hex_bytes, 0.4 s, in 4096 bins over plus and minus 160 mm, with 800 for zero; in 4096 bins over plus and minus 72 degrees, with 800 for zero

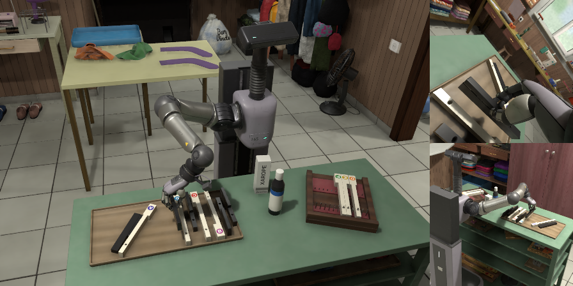R -119 850 905, 0 100 -1, -98 0 -22, 8, tips 13 28 104, 21 48 106, 5 49 105, -8 34 49. Base. Camera 945, 1 55 83, 100 -2 0

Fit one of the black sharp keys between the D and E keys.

800800800800800800FFF80080080080080080080080080080080D7ED800800800
